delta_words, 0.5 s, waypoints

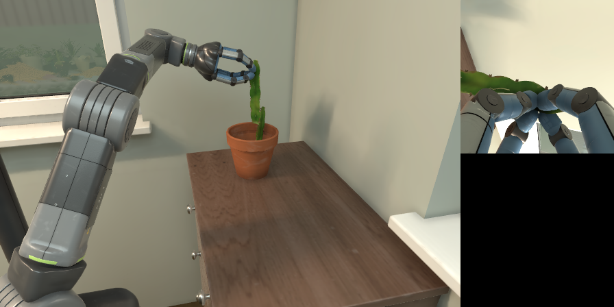R 49 180 864, 96 28 1, 21 -68 -70, 7, tips 0 -9 145, 10 -1 143, -1 14 144, -10 1 145. Camera 500, -1 44 90, 100 2 0

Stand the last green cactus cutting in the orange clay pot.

R left 3 away 5 tipright 1 close 7t499505497i498500499m501501501r506495497
